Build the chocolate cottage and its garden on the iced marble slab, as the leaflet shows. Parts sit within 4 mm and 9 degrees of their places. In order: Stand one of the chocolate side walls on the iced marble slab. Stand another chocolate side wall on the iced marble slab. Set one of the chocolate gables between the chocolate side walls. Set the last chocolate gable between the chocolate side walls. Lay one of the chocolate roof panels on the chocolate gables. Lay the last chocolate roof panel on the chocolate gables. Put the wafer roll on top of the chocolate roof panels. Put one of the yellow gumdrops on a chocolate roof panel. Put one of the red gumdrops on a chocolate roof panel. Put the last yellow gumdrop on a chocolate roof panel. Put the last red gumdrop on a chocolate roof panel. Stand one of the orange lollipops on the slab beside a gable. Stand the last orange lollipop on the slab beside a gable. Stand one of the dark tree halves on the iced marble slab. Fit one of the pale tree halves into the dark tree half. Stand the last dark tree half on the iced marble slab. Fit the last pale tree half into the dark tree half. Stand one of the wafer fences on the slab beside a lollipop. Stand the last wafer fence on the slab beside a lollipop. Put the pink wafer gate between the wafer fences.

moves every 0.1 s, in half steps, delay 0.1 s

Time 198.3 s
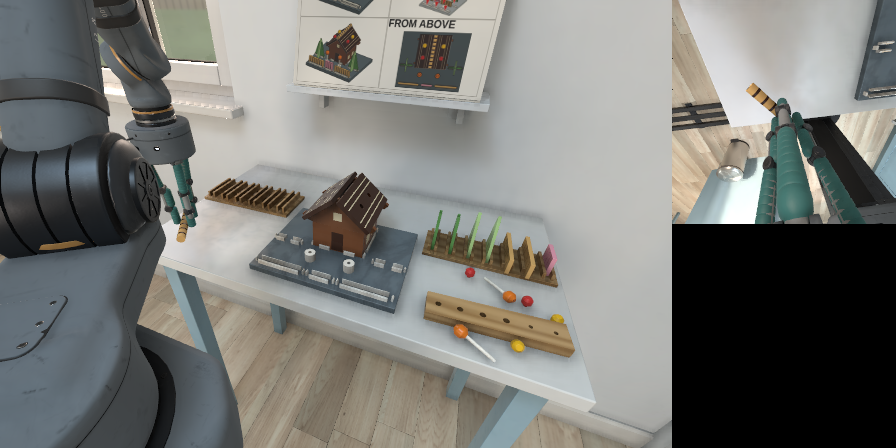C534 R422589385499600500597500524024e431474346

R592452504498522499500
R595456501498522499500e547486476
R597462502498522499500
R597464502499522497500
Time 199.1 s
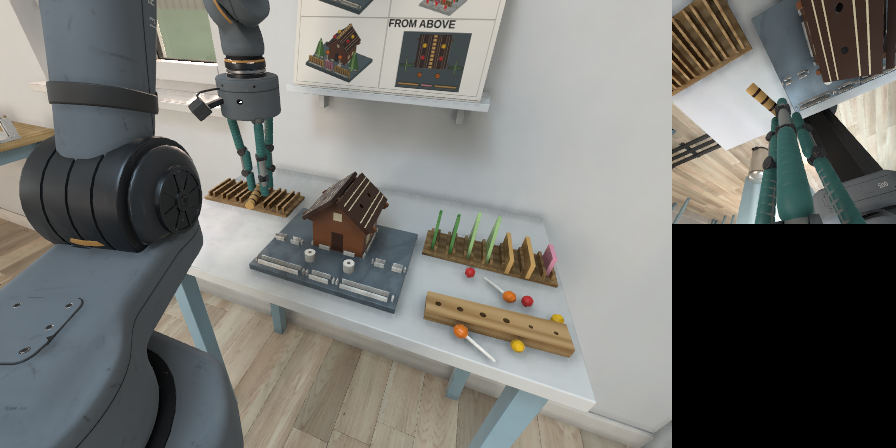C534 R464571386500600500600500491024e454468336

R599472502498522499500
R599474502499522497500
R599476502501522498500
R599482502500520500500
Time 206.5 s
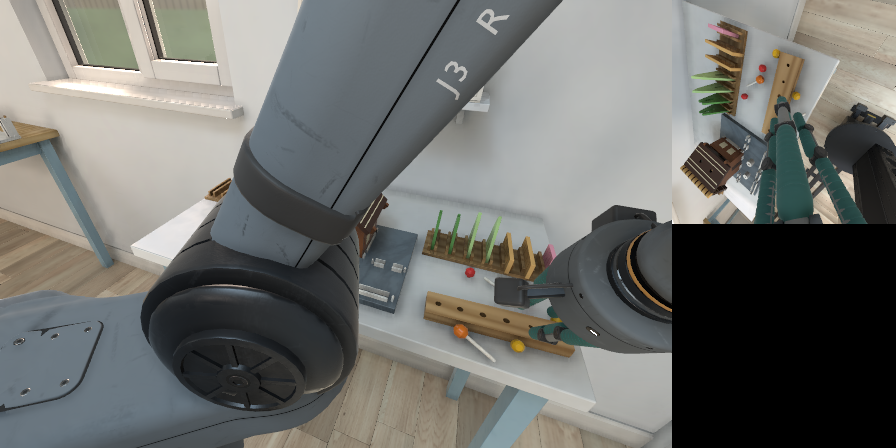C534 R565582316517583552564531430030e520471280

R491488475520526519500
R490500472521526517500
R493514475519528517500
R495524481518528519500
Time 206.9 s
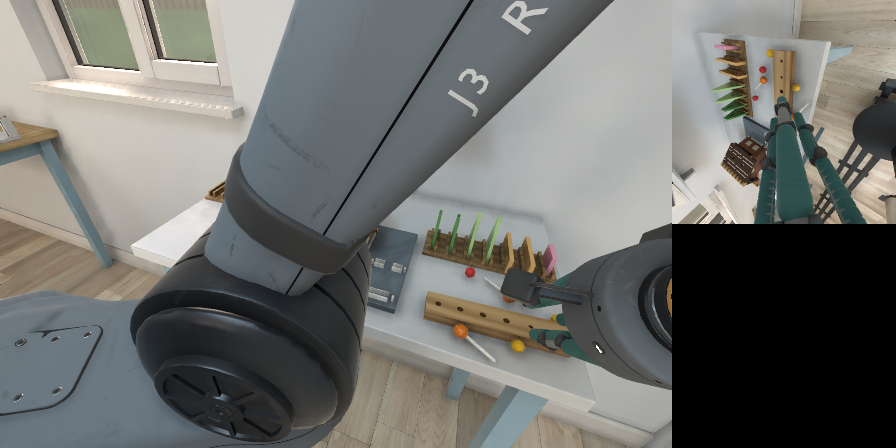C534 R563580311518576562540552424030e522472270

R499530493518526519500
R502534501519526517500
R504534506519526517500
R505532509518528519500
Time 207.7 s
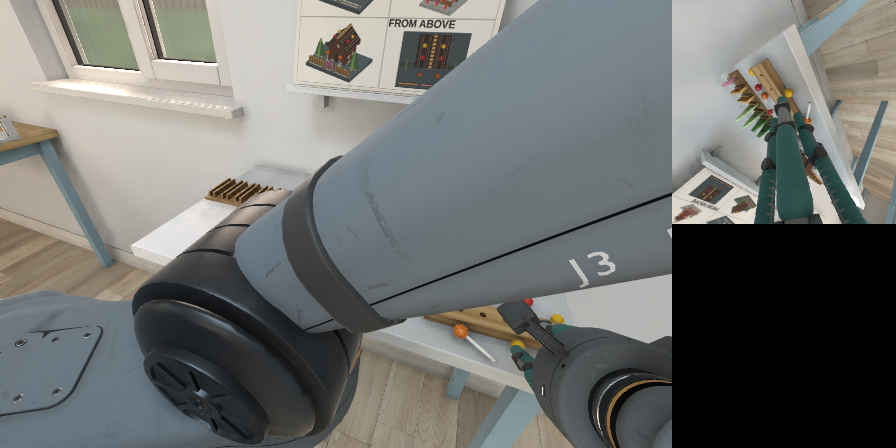C534 R565593312527563573492577436030e540489260

R507524514513522514500
R506520511510514508500
R505516509505508504500
R503510508
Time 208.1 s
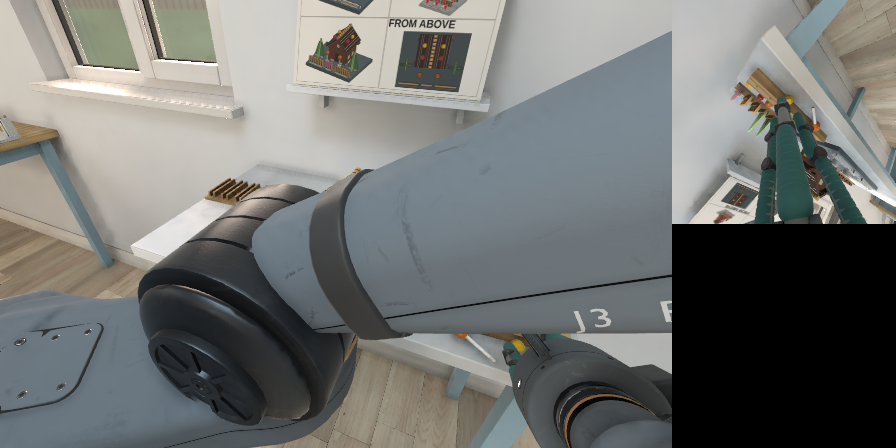C534 R566599315532559574476581446030e544496259

R501506507
R502504505
hold
hold
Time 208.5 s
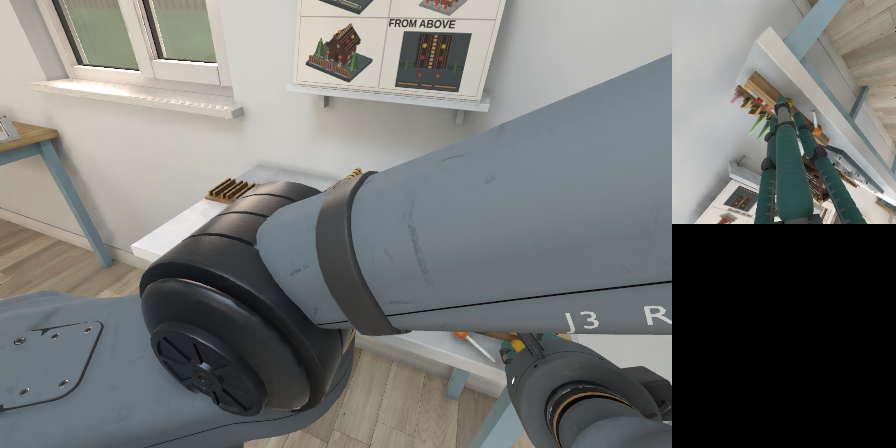C534 R567600317532559574476581446030e545497260

hold
R503502503
R505506509
R507510514
R506514516
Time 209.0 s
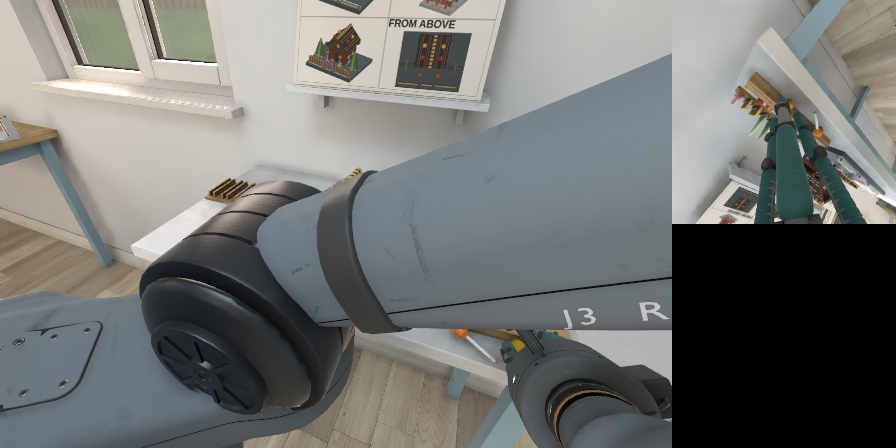C534 R567600317532559574476581446030e545498261

R506512516
R505510513
R503506508
hold
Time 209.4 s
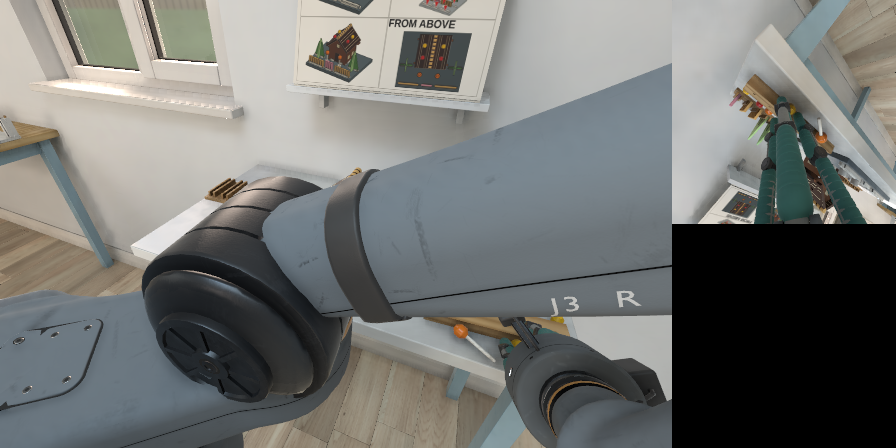C534 R569603321532559574476581446030e547500264

hold
hold
R500500500500500500489
hold
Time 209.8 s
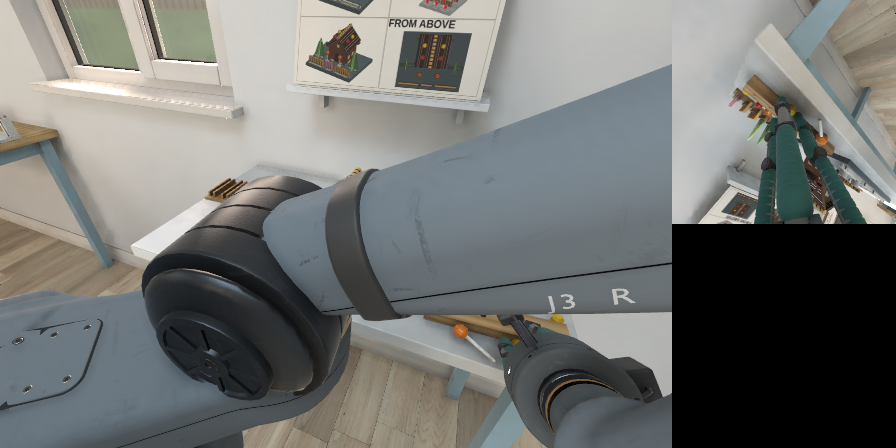C534 R569603321532559574476581446029e547501265

hold
hold
hold
hold
R500500500500500500507
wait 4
R496488494
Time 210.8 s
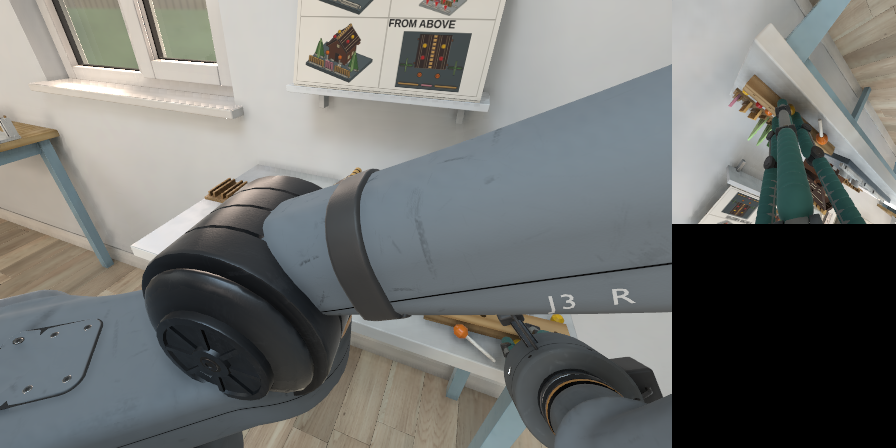C534 R569603321532559574476581446022e548501265

R494474489500498500500
R489458489498494504500
R482444497495486507500
R471436523492478510500
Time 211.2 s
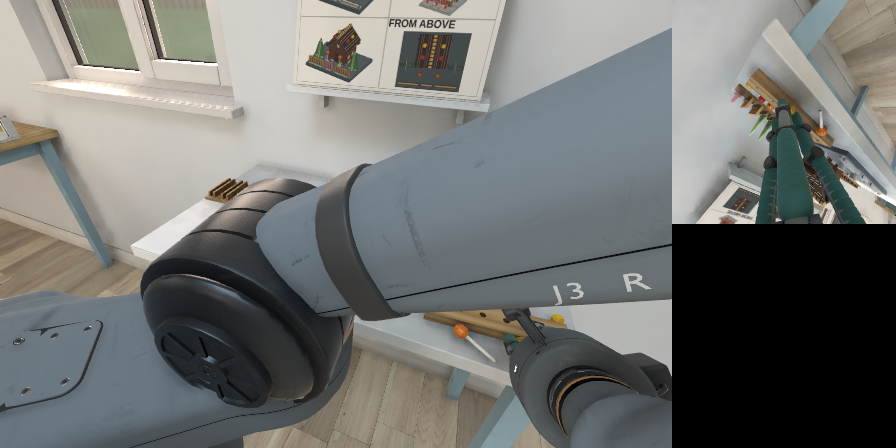C534 R568598319530560574476580445022e544495264

R460434548488472512500
R454442568487470514500
R455450576487468514500
R454456583488468512500
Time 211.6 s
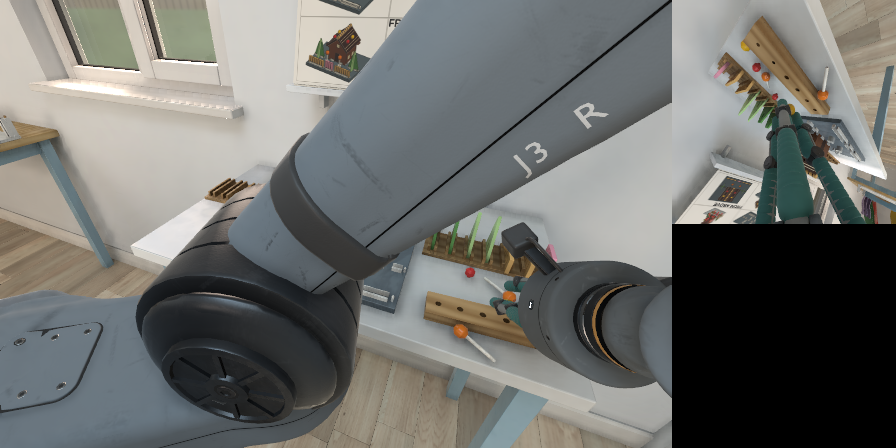C534 R560584328511568572481573434022e531478276

R454460585489470515500
R454464585489470515500
R454468585487470514500
R455470585487470514500
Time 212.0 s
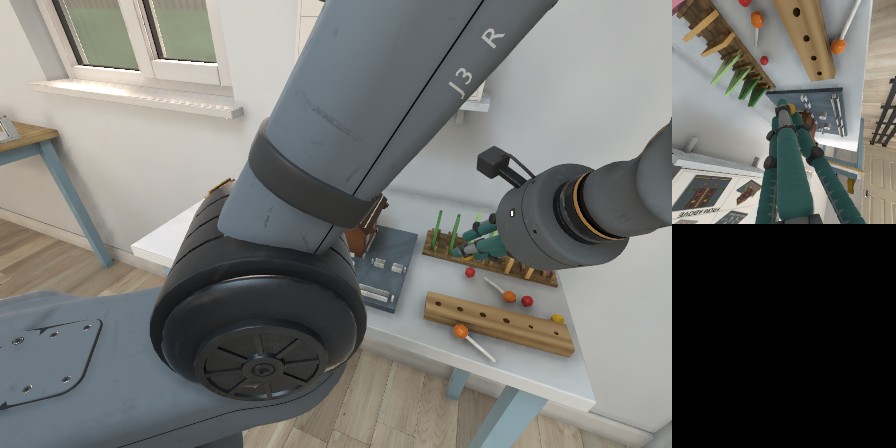C534 R549575346486575565491564424022e523473291

R453472586489470515500
R453476586489470515500
R451478586489472515500
R449482585487472514500
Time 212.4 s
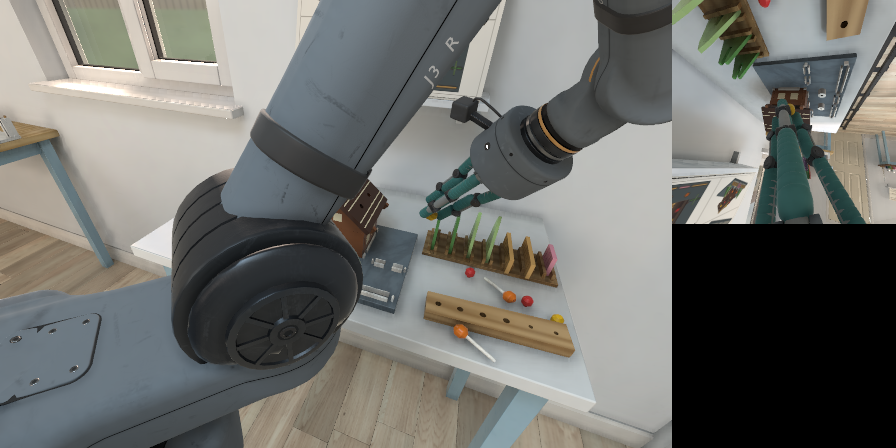C534 R539569364464578551503556417022e522476306

R449488585488470512500
R445500583490470513500
R447514575490474513500
R459524552494482510500
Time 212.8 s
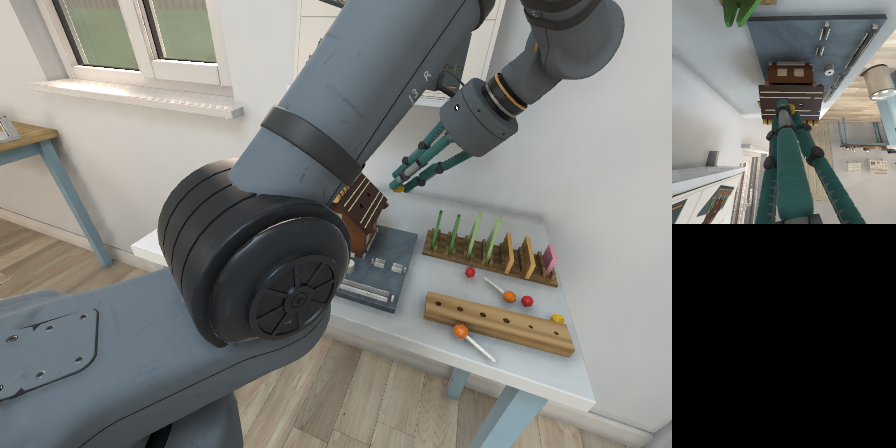C534 R527566383446578532518548414022e525486324

R470528531498490506500
R484520513
R493510506
R497506503
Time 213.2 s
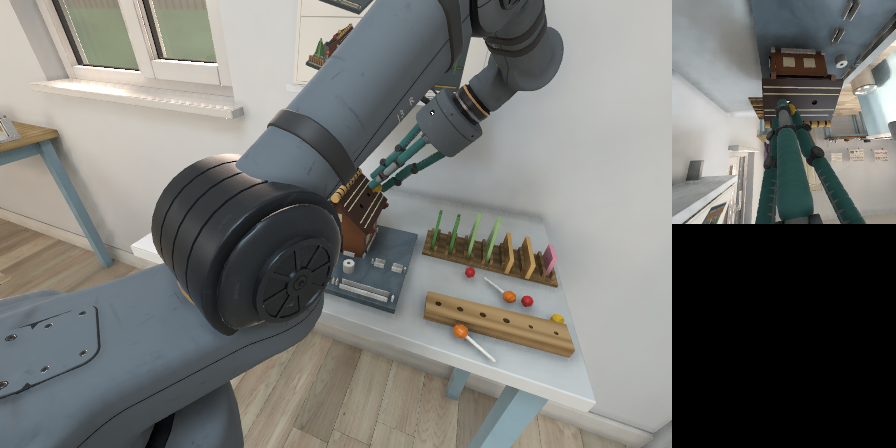C534 R520572391440576524523545414022e525494335

R497506501
hold
hold
R500500500
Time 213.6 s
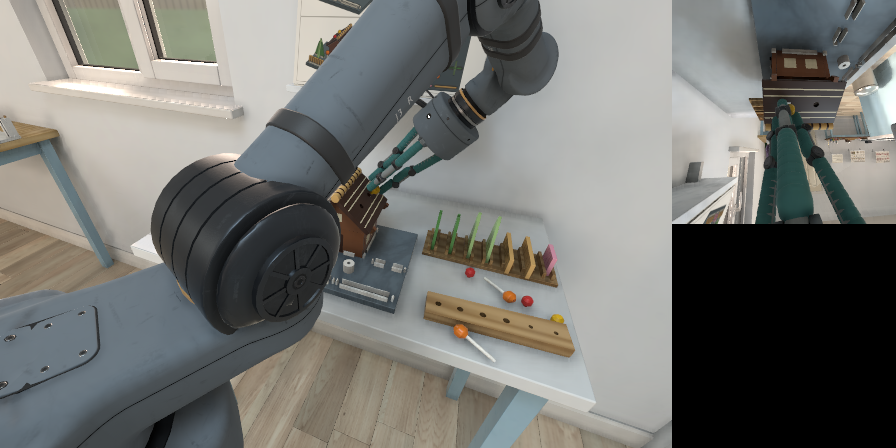C534 R519573391440576524523545414022e525494335

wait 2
R496504500500498500500
R494508500
R493508501
R495506502
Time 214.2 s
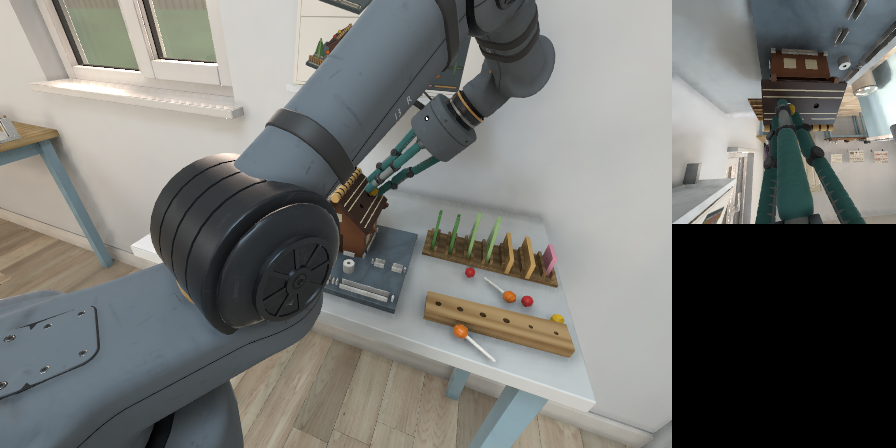C534 R518574391440576524524546414022e525494335

R495506502
R495506502
R495506502
R495506502
